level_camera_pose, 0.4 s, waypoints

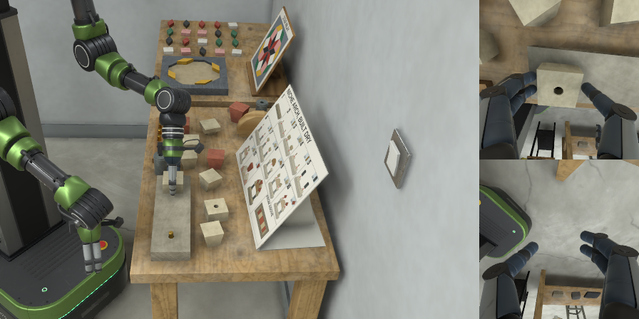R -324 1037 863, -6 99 -9, 38 -6 -92, 65, tips 0 -42 145, 12 40 146, -12 40 146. L -129 949 1090, -1 100 2, 7 2 -100, 69, tips 0 44 145, 12 -42 147, -12 -42 147. Base. Camera 1772, 4 62 78, 100 -7 0
R419759466494599491538494408065t500500500i500500500m500500500 L468737522499600502507502400069t500500500i500500500m500500500 B500500500

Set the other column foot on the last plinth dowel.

L474727519497600505509505401073t500502500i500498500m500498500
